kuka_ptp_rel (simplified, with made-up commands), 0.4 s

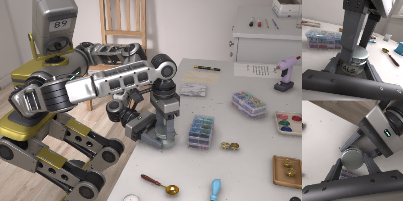R joints 118 31 -108 66 -67 97 -5, 535 -221 51, 0 1 -100, -61 79 1, 59. L joints 102 -16 -111 80 -161 67 -71, 537 -220 15, 92 -35 -17, -35 -94 1, 62. Torso joints 84. Camera 735 -990 593, -26 84 -48, 96 28 -4

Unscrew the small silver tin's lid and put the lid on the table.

R: PTP_REL {A1 -2.20, A2 0.55, A3 4.55, A4 0.46, A5 -3.41, A6 2.02, A7 -46.72}
R: GRIP(49.5)
L: PTP_REL {A1 0.05, A2 0.02, A3 0.05, A4 0.02, A5 0.05, A6 0.00, A7 -0.04}
L: GRIP(51.8)
